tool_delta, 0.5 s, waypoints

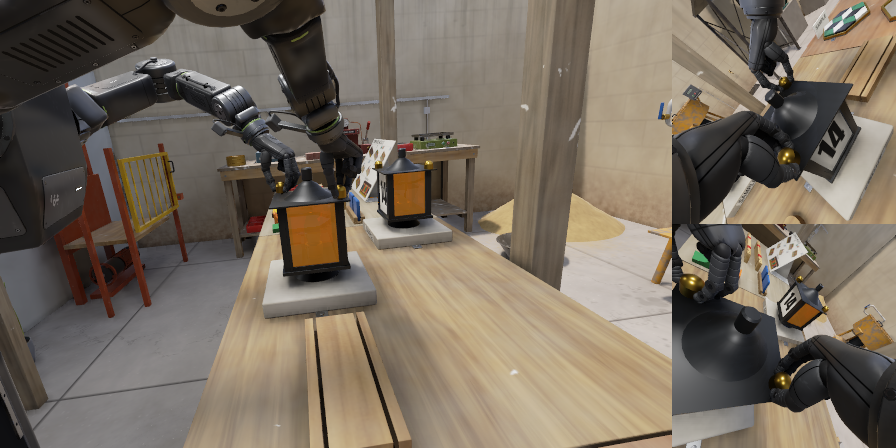R -4 114 626, -1 100 -1, 49 1 87, 16, tips 11 24 104, 20 52 105, 6 55 105, -9 36 47, -18 36 42. L -131 114 728, -1 100 0, -96 -1 27, 16, tips 14 -25 104, 21 -53 106, 4 -53 105, -9 -36 47, -19 -35 43. Base. Camera 339, -2 28 96, 100 8 0

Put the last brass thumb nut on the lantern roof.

R500500501499500611485t503511497i499494498m499492498r500500500l500500500 L499499500502500611485t499489497i499506498m501507497r500500500l500500500 B500500500
